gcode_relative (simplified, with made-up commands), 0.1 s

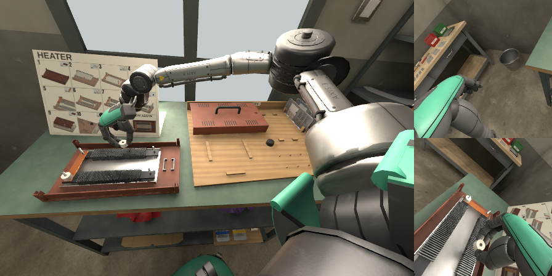R 535 -45 103, -1 -1 -100, 50 87 -2, 14, tips 14 33 124, 24 62 125, 6 60 125, -10 43 56, -22 42 51. L 378 424 167, -1 1 -100, -85 -52 1, 96, tips 15 12 123, 21 -106 124, 4 -106 125, -13 -107 122, -28 -104 102. Base. Head -35 37. Camera 138 -50 453, 55 -46 -69, -57 -82 9

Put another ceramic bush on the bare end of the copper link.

T1 G91 G1 X15.7 Y24.6 Z0.4 A0.0 B0.0 C0.5 S0.1
